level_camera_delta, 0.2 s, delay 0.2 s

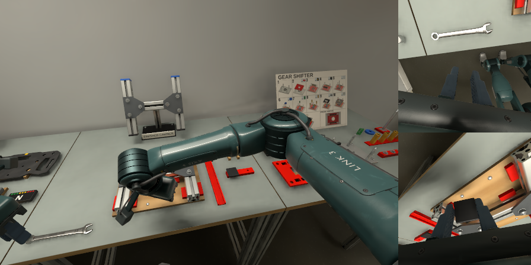R -107 448 298, 8 94 33, -97 0 25, 39. L -388 390 164, 0 100 0, 99 0 -17, 24. Base. Camera 1382, 0 59 81, 100 0 0

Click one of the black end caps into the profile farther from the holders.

R402512442544457497490 L500500500 B500500500
